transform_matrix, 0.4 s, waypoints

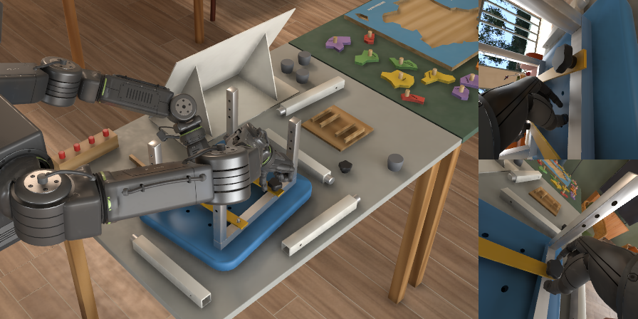R 662 -145 79, -1 0 -100, 99 -17 -1, 29, tips 13 10 104, 13 68 105, 6 36 62, -8 34 55, -18 32 50. L 573 -15 41, 35 -24 -90, 58 81 1, 7, tips 12 -24 104, 13 -50 104, 5 -36 62, -8 -34 55, -18 -33 50. Base. Camera -220 -962 1203, 51 55 -66, 74 -68 1
right matrix: 0.166 0.986 -0.007 0.662 0.986 -0.166 0.002 -0.145 0.001 -0.007 -1.000 0.079; gripper: 0.029; thumb: 0.013 0.010 0.104; index: 0.013 0.068 0.105; middle: 0.006 0.036 0.062; ring: -0.008 0.034 0.055; little: -0.018 0.032 0.050
left matrix: -0.735 0.580 0.352 0.573 0.528 0.815 -0.239 -0.015 -0.426 0.010 -0.905 0.041; gripper: 0.007; thumb: 0.012 -0.024 0.104; index: 0.013 -0.050 0.104; middle: 0.005 -0.036 0.062; ring: -0.008 -0.034 0.055; little: -0.018 -0.033 0.050
base: 0.000 0.000 0.000

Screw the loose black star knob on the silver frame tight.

right matrix: -0.447 0.895 -0.006 0.664 0.895 0.447 0.005 -0.146 0.007 -0.003 -1.000 0.078; index: 0.013 0.067 0.105; ring: -0.008 0.034 0.056
left matrix: -0.737 0.582 0.343 0.573 0.528 0.813 -0.245 -0.016 -0.422 0.001 -0.907 0.033; gripper: 0.014; thumb: 0.015 -0.021 0.105; index: 0.012 -0.060 0.106; little: -0.018 -0.033 0.049
